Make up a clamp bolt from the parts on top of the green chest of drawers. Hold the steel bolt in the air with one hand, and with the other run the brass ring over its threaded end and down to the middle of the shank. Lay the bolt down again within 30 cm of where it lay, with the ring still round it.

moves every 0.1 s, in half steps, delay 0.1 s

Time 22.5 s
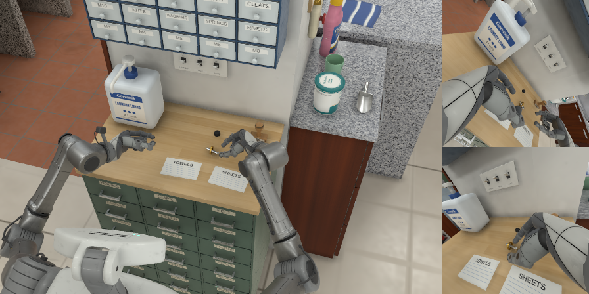C547 R492788512425564515519499598013t515530634i517572635m507547580r489543571e543802404 L437772508597520513521460411018t516474622i517425624m507453580r489457571e341807436

R501490488
hold
hold
hold
hold
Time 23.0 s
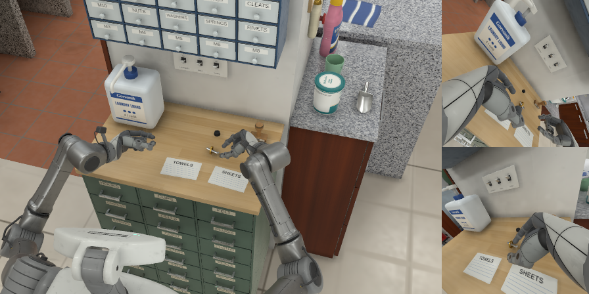C547 R493787510425564514519500598013t515530634i517572635m507547580r489543571e544802404 L437772509597520513521460411018t516474622i517425624m507453580r489457571e341807436

hold
hold
hold
hold
hold
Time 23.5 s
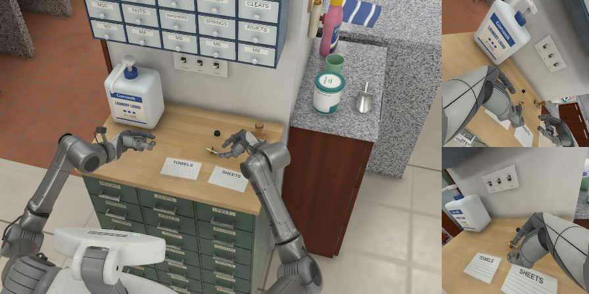C547 R493787510425564514519500598013t515530634i517572635m507547580r489543571e544802404 L437772508597520513521460411018t516474622i517425624m507453580r489457571e341807436

hold
hold
hold
hold
hold
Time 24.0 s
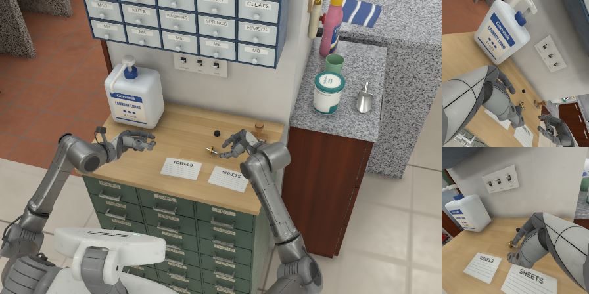C547 R493787510425564514518500598013t515530634i517572635m507547580r489543571e544802404 L437772508597520513521460411018t516474622i517425624m507453580r489457571e341807436

done
